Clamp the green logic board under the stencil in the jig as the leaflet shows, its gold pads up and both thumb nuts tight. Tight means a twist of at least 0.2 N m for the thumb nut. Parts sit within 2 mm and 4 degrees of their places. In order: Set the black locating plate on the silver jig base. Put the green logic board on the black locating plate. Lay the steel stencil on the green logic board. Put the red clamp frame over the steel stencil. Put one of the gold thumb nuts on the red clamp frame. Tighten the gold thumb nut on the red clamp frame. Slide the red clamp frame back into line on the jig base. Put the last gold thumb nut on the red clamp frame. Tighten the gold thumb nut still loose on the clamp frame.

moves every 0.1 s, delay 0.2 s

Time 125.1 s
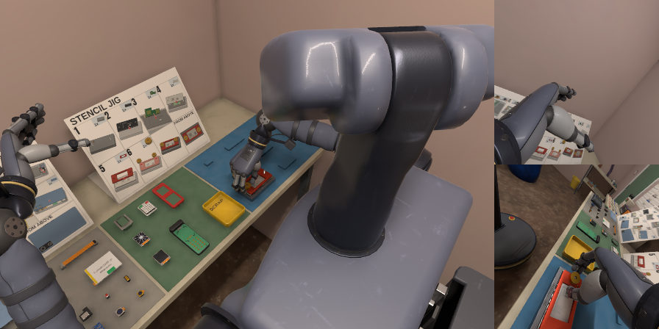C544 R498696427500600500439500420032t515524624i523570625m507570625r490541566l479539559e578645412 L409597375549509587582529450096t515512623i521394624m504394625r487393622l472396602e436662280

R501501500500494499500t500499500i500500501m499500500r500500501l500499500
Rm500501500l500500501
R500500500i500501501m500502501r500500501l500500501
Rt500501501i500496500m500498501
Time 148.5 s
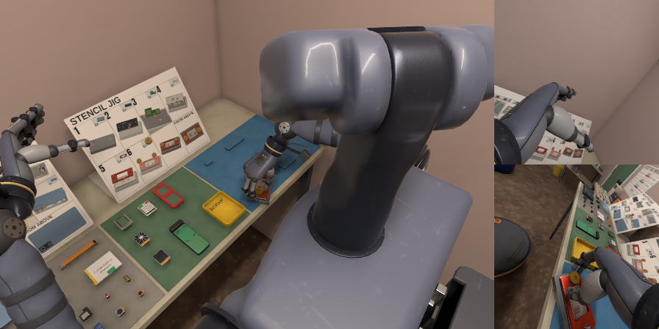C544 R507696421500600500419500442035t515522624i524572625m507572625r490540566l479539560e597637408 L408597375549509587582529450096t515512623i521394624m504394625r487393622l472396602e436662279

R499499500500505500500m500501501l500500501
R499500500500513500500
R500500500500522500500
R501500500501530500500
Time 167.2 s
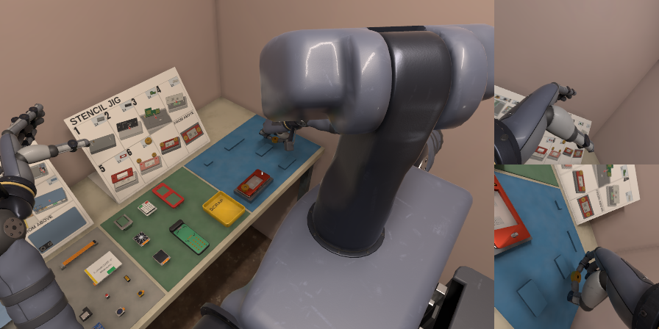C544 R522688470516591538408500539010t518529606i518564608m506545562r490542556l478541551e605632405 L408597375549509586582529450096t515512623i521394624m504394625r487393622l472396602e436662279

R482507455499498500500
R487511467
R491514479500499500500
R495511489
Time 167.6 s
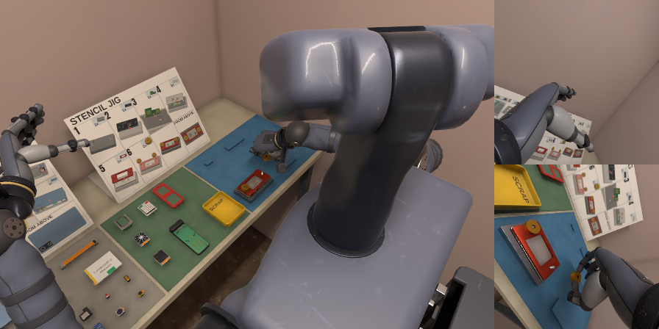C544 R513690450515591538407500537010t518529606i518564608m506545562r490542556l478541551e605640399 L408597375549509587582529450096t515512623i521394624m504394625r487393622l472396602e436662279

R498506496
R500503499
hold
hold
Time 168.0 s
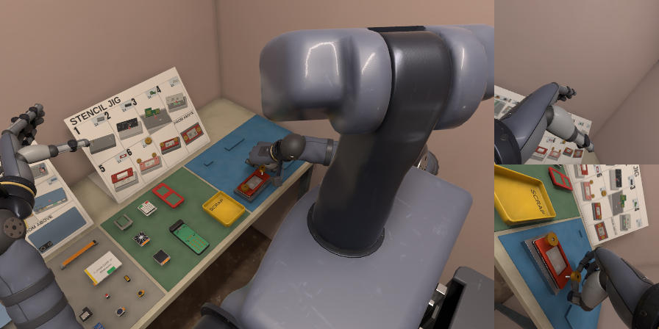C544 R511695443515591538407500536010t518529606i518564608m506545562r490542556l478541551e603645396 L408597375549509587582529450096t515512623i521394624m504394625r487393622l472396602e436662279

hold
R500500500500500501500
R499501501500500503500
R499502501t499505498r500501500
R500503500
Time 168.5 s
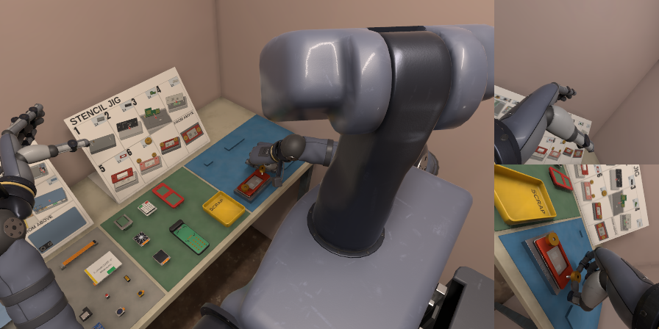C544 R511695444514591538407499536010t518529606i518564608m506545562r490542556l478541551e603645395 L408597375549509587582529450096t515512623i521394624m504394625r487393622l472396602e436662279

R500504499
R500505499
R500505500
R500506500
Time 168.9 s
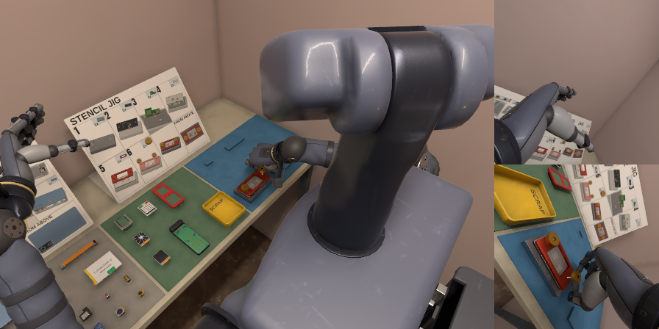C544 R510696444512592538407497536010t516529606i518564608m506545562r490543556l478541551e604646394 L408597375549509587582529450096t515512623i521394624m504394625r487393622l472396602e436662279

R500503501
R500502500i502491495
hold
R500502500500501500500
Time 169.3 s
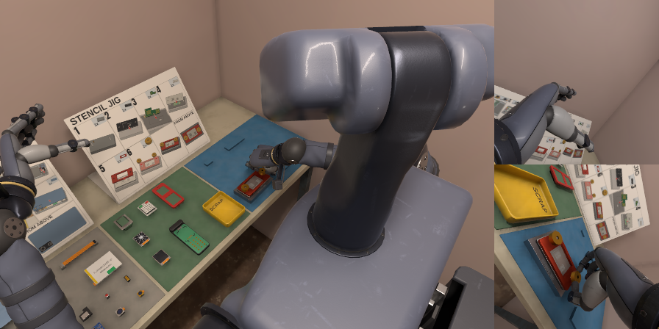C544 R510698444512592538407497536011t517529607i518563608m506545562r490543556l478541551e603647394 L408597375549509587582529450096t515512623i521394624m504394625r487393622l472396602e436662279

R500502500500508500500
R500501500500515500500
R500501500499519499500
R499501500499520499500
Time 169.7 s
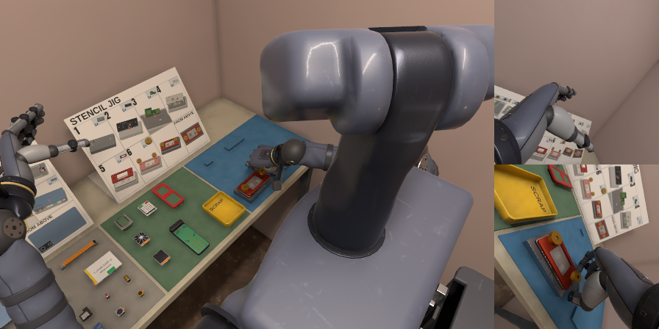C544 R510698444514592538409497540011t516529607i518563608m506545562r490543556l478541551e602649392 L409597375549509587582529450096t515512623i521394624m504394625r487393622l472396602e436662279

R500501500500519500500
R500501500500519500500
R500501501500519499500
R500501501500519500500
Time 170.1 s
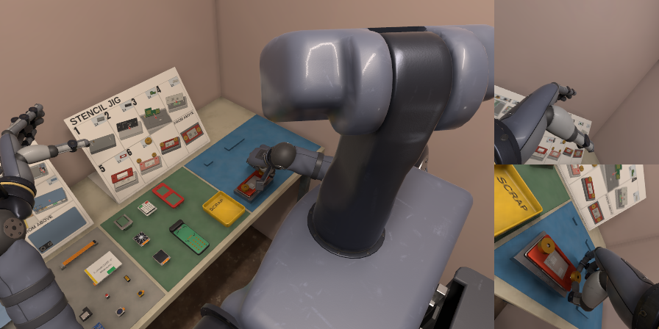C544 R511698443524592532424497565011t516529607i518563608m506545562r490543556l478541551e594659387 L408597375549509587582529450096t515512623i521394624m504394625r487393622l472396602e436662279

R500501501500519500500
R500501501500520499500
R500501501500520499500
R500501501500518500500
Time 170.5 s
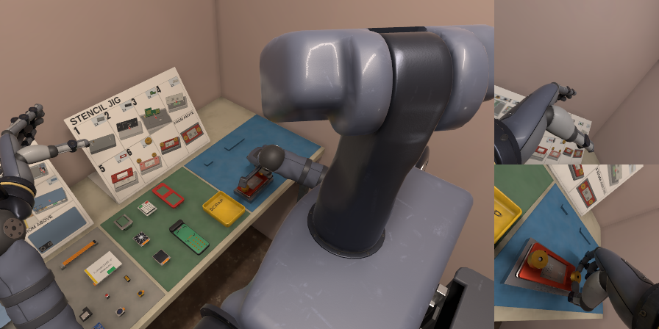C544 R511698443532592524445497583011t516529607i518563608m506545562r490543556l478541551e584666383 L408597375549509587582529450096t515512623i521394624m504394625r487393622l472396602e436662279

R500501500500511500500
Rt501506497i501492497
hold
hold
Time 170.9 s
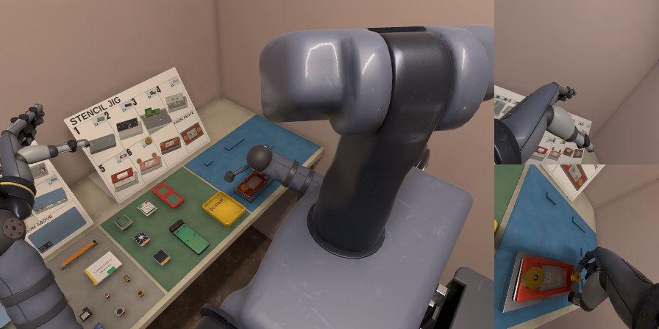C544 R511698443537592516467497594011t516529607i518563608m506545562r490543556l478541551e575670381 L408597375549509587582529450096t515512623i521394624m504394625r487393622l472396602e436662279

Rt500504498i501494498
Rt500501499i501498499
Rt500499500i500501500
R500501501t500497500i500502500
Rt499496500i499503500
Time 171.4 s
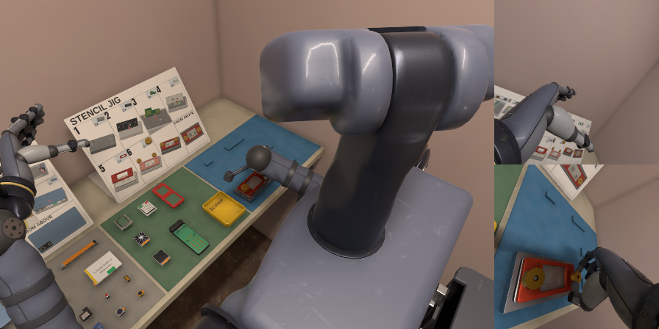C544 R511698443537592515467497594011t517529606i518564608m506545562r490543556l478541551e574670381 L408597375549509587582529450096t515512623i521394624m504394625r487393622l472396602e436662279

Rt499495501i499504500
Rt499495500i499506500m500499505r500499502l500500503
Rt501497500m500498507r500498506l500499503
Rt501499499m500499508r500499504l501498506
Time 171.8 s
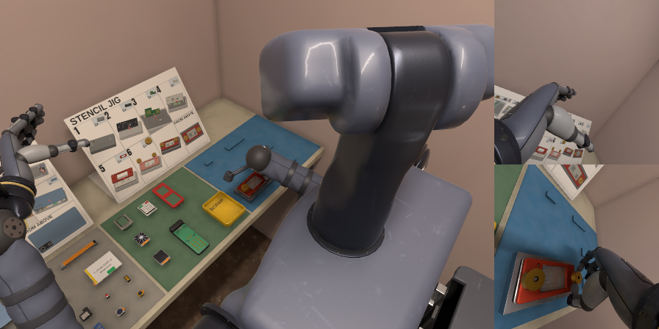C544 R511698443537592515467498594017t516525607i517567608m506545562r490543556l478541551e574670381 L408597375549509587582529450096t515512623i521394624m504394625r487393622l472396602e436662279

Rm500500506l500499504
R500499500500500501500m500500504r500500502l500500503
R500495500497500507500m500500503l500500502
R501490499494500513500r500500502
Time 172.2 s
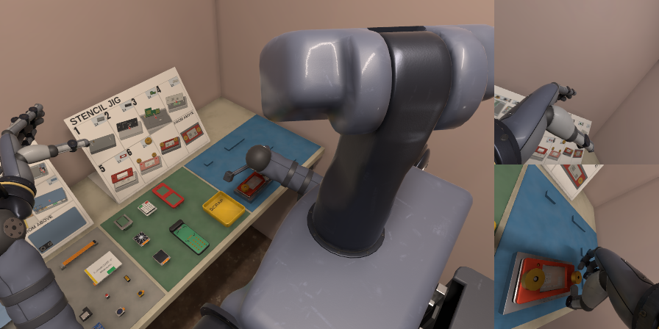C544 R511698443537592515467498594021t516522606i517572608m506544571r490541561l479540556e574670381 L408597375549509587582529450096t515512623i521394624m504394625r487393622l472396602e436662279

R501488498493500516500r500500502l500500502
R501488499493500517500r500500502
R500488499493500517500r500500502l501500501
R500489499494500515500
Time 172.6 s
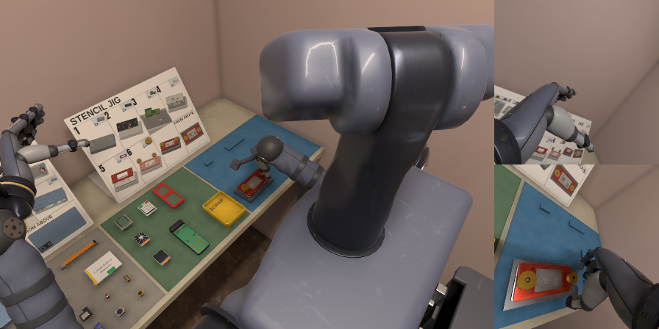C544 R511694442518598507467499595021t517522606i517572608m506544574r490541564l478540559e577670379 L408597375549509586582529450096t515512623i521394624m504394625r487393622l472396602e436662279

R501494499497500509500r500499501l501499500
R500498500
hold
hold
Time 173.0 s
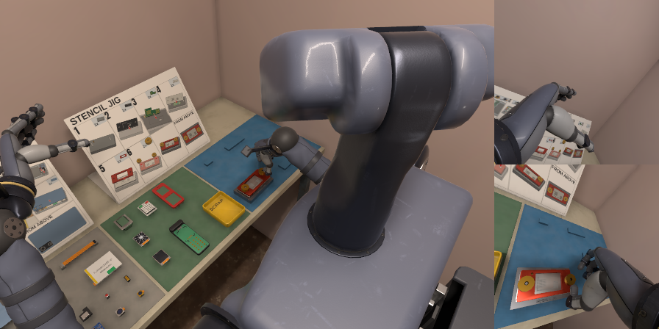C544 R510691442500600500467500595021t517522606i517572608m506544574r490541566l479539559e581670376 L408597375549509586582529450096t515512623i521394624m504394625r487393622l472396602e436662279

hold
Rt501499504i500503505m500500504
Rt501490513i501514514m499504522
Rt501478517i504526516m498527543
Rt500470512i506528509m500552544
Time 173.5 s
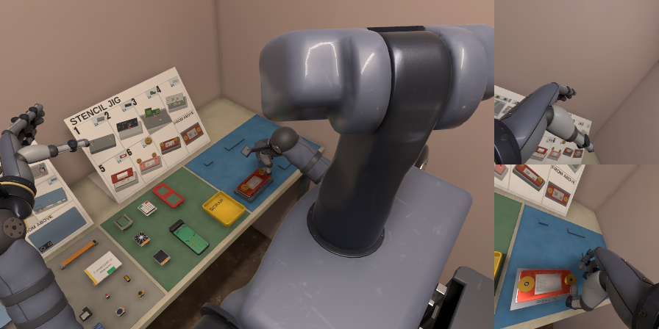C544 R510691442500600500467500595022t517521607i516573610m506543575r490540566l479539559e581670376 L408597375549509587582529450096t515512623i521394624m504394625r487393622l472396602e436662279

Rt500477504i505515502m501555526
Rt498488499i504505500m502533506
Rt497496499i502502500m501516500
hold
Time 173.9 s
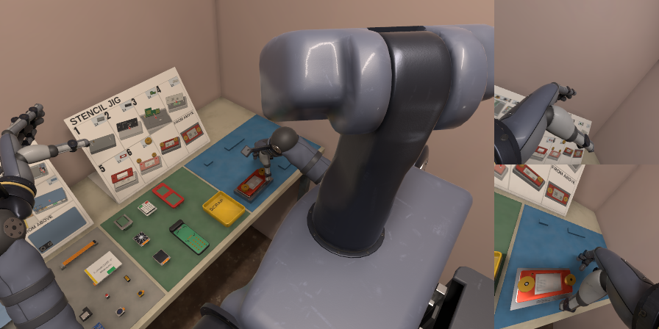C544 R510691442500600500467500595090t518492624i522603625m505590626r490540566l479539559e581670376 L408597375549509587582529450096t515512623i521394624m504394625r487393622l472396602e436662279

Rt499499500i500501500
Rt500504501i500496501m500495500
R500500500500498500500t500512502i500488501m500489500
R500500500500495500500t500513501i500487500m500489499
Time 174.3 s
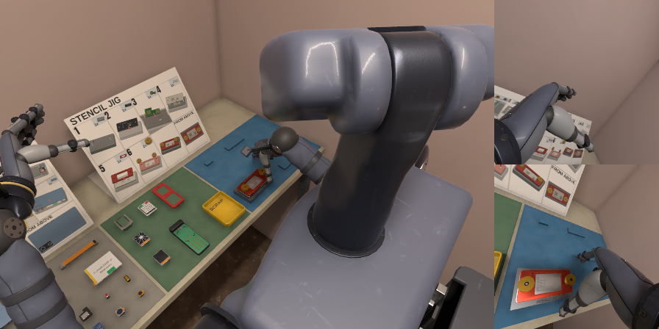C544 R510691442500600500467500595096t515488623i524604625m506606626r490540566l479539559e581670376 L408597375549509587582529450096t515512623i521394624m504394625r487393622l472396602e436662279

R501500500500490500500t500512501i500490500m500489500
R501500500500482500500t500507500i500490500m500488500
R501500500499467500500i500488500m500488500
R501500500499454500500t500502498i500490500m500488500
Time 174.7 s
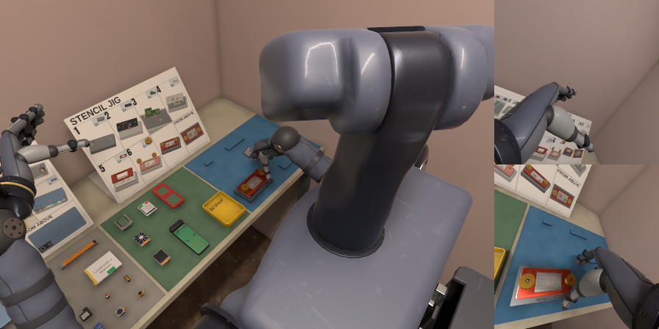C544 R510691442500600500459500591076t515501626i523591625m506593625r490540566l479539559e583669377 L408597375549509587582529450096t515512623i521394624m504394625r487393622l472396602e436662279

R501499500500450501500t500508499i500490499m500489500
R500499501500449501500t500510500i500495500m500495500
R500500501500448501500t500511500i500496500m500496500e505470535
R500499501499449501500t500502500i500499500
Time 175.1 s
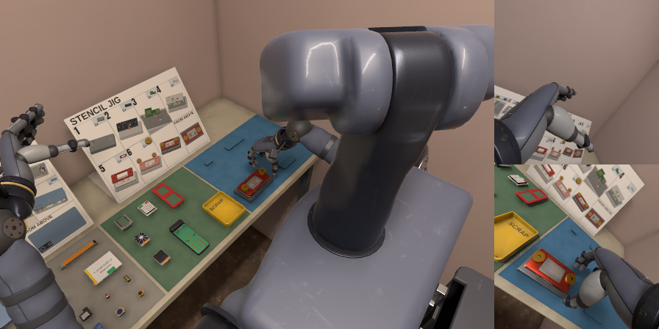C544 R511691442501600500414501550056t515507624i523577626m506578625r490540566l479539559e597656388 L409597375549509587582529450096t515512623i521394624m504394625r487393622l472396602e436662279

R499499501499449500500t500508499i500494499m500493499r500500499l500501499
R500499501500448500500t500504500i500499500m500499500r500500501l500500501e468492529
R500500500499448501500t500501500r500500501l500500501
R499500500499448501500t500501500
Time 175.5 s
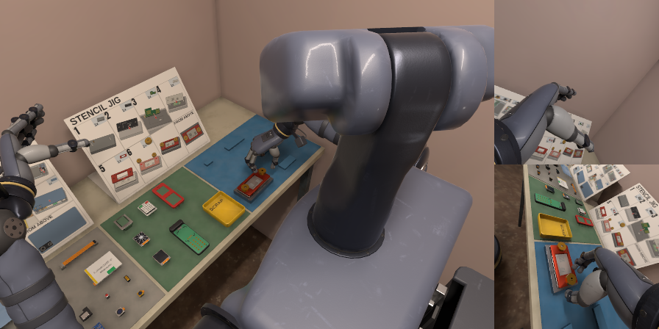C544 R511691442501600500401501484044t515515624i523574625m506574625r490540566l479539559e594646403 L408597375549509587582529450096t515512623i521394624m504394625r487393622l472396602e436662279

R499499500500448500500
R499499500500452499500t500502500e462488522
R500499500500468499500e477486516
R500499500500485499500
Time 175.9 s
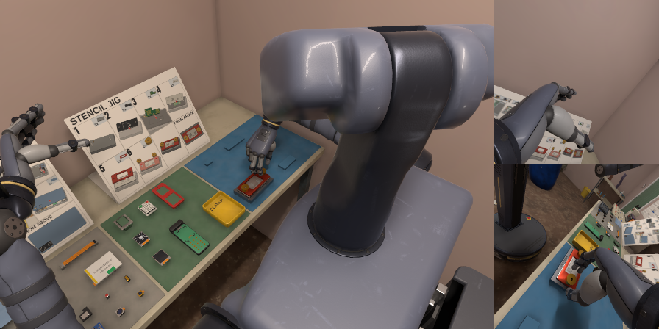C544 R510691442499600500451500413039t515519624i523573625m506573625r490540566l479539560e577643413 L409597375549509587582529450096t515512623i521394624m504394625r487393622l472396602e436662279

hold
hold
R500500500
Rt500502500i500499500m500499500l500500499
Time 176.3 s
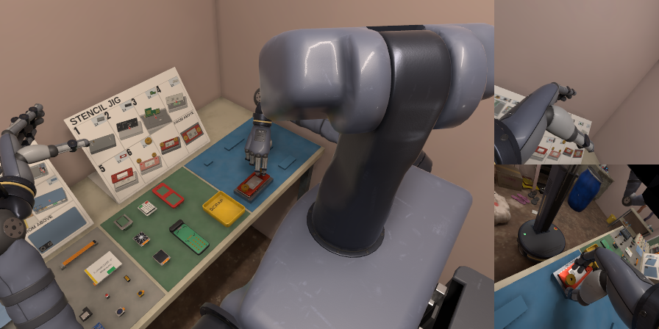C544 R510691442500600500480500402038t515520624i523573625m506573625r490540566l479539560e570640418 L408597375549509587582529450096t515512623i521394624m504394625r487393622l472396602e436662279

R500500500t500508499i500496499m500496499r500500498l500500498
Rt500502500i500498500m500499500r500500499l500500499
Rt500507499i500496499m500496499r500500498l500500499
R500503500t500497501i500501501m500501501r500500501l500500501
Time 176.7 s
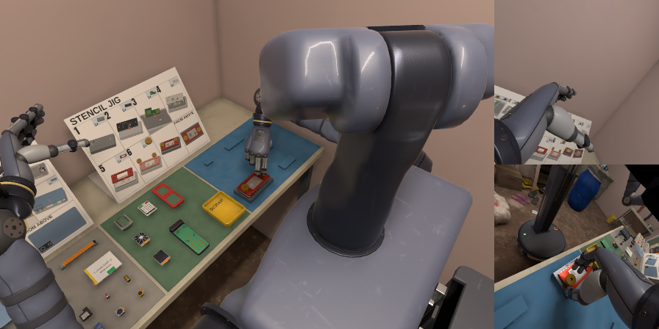C544 R510691442500600500480500402036t515521624i523572625m506573625r490540566l479539560e570640418 L408597375549509587582529450096t515512623i521394624m504394625r487393622l472396602e436662279

R500508500
R500510499
R500508500
R500504500
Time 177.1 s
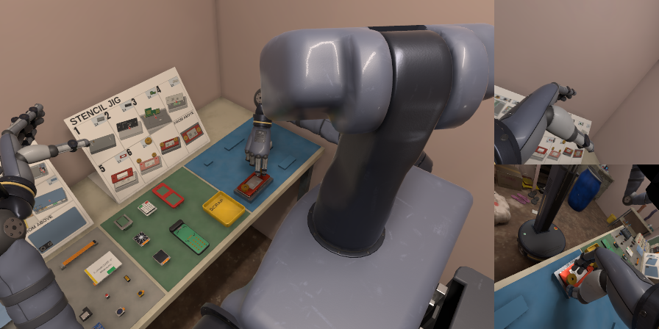C544 R510692442500600500480500402032t515524624i524571626m506571625r490540566l478539559e570640417 L408597375549509587582529450096t515512623i521394624m504394625r487393622l472396602e436662279

R500501500
hold
hold
Rt500507500i500493500m500494500
hold
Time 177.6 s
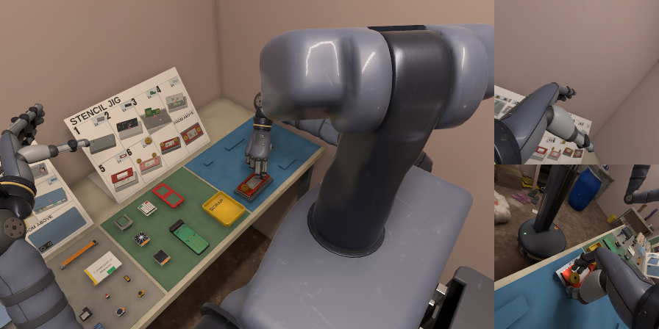C544 R510695442500600500480500402034t515522625i524571626m506571626r490540566l478539560e570641417 L408597375549509587582529450096t515512623i521394624m504394625r487393622l472396602e436662279

Ri500493499m500494499
Rt500504499m500498499
Rt500508497i499495498m500496498r500500498l501500498
Rt500509498i499495499r500500497
Rt501509498i499495499m500495499l501500497
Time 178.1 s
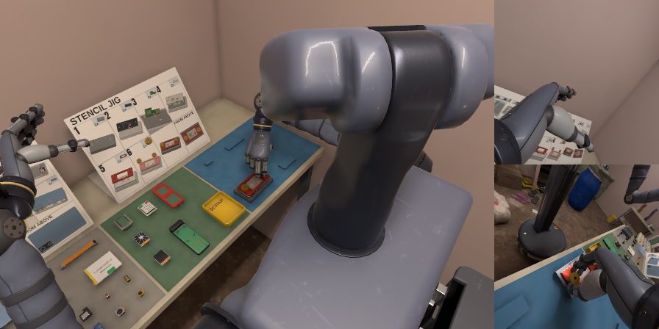C544 R510695442500600500480500402020t515529624i524564625m506566625r490540566l478539560e570641417 L408597375549509587582529450096t515512623i521394624m504394625r487393622l472396602e436662279

Rt501510497i499494498m500494498r500500497
R500500500500505500500r500500497l501500497
R500500500500513500500t501508497m500495498r500500497
R500499500500526500500t501508498i500495499m500496499r500500497l500500498e524499495
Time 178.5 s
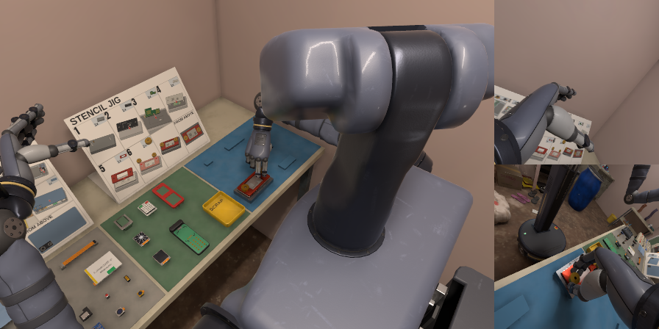C544 R510695442500600500479500402018t515531624i523563625m506565625r490540562l479539556e570641417 L408597375549509587582529450096t515512623i521394624m504394625r487393622l472396602e436662279

R500500500500542500500r500500497l500500498
R501500500500551501500t501511497m499495498l500501498
R501499500500553501500t501512497i499494498m499494498r499501498
R500500500500553500500t501511497l500501499
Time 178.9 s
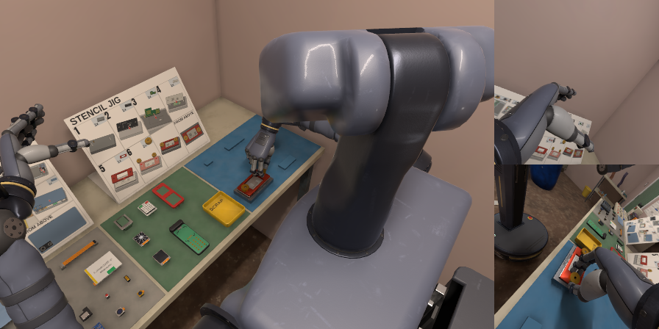C544 R510695442501600500435501424018t515531624i524563625m507565625r491540559l479539553e580641414 L408597375549509586582529450096t515512623i521394624m504394625r487393622l472396602e436662280

R500500499500553500500t501509498l500501499e538493479
R499499498501550501500m500496499r500501499e526513469
R499499499501548501500t502508498i498495499l500501499e512529464
R500500500500549500500r500502499e502532465
